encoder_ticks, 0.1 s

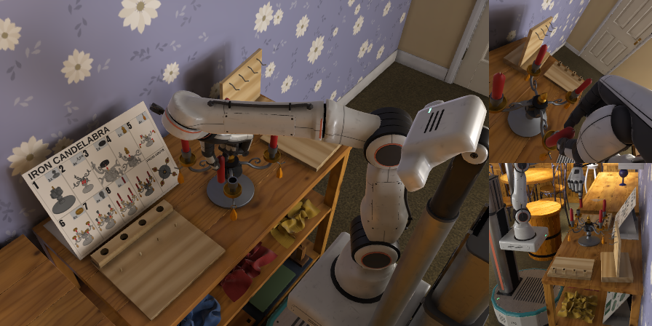R joints -34 2 92 -81 132 71, 477 123 298, 3 0 -100, 4 -100 0, 6, tips 22 46 177, 23 83 178, 9 64 89, -14 61 79, -31 59 72. Torso joints 381. Base. Camera -103 727 1154, 44 -53 -72, -76 -65 1
1665,2065,3094,1126,3545,2854,6,22,46,177,23,83,178,9,64,89,-14,61,79,-31,59,72,381,0,0,2048

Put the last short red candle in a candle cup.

1691,2055,3108,1097,3601,2846,0,23,58,173,25,71,174,9,64,89,-14,61,79,-30,59,73,381,0,0,2048
